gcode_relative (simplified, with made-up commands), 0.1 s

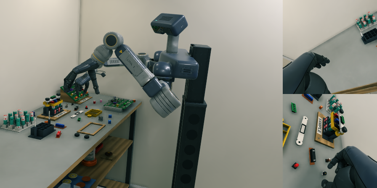R 579 -348 88, 15 -14 -98, 64 77 -1, 16, tips 15 25 124, 15 69 125, 6 43 74, -10 40 66, -21 39 60. L 394 428 330, 0 0 -100, -100 0 0, 96, tips 15 12 123, 21 -106 124, 4 -106 125, -13 -107 122, -28 -104 102. Base. Camera 133 1589 650, 2 -97 -26, -100 -5 9

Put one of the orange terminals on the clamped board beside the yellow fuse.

T1 G91 G1 X28.3 Y-5.1 Z-1.1 A-1.3 B-1.1 C-7.6 S16.2
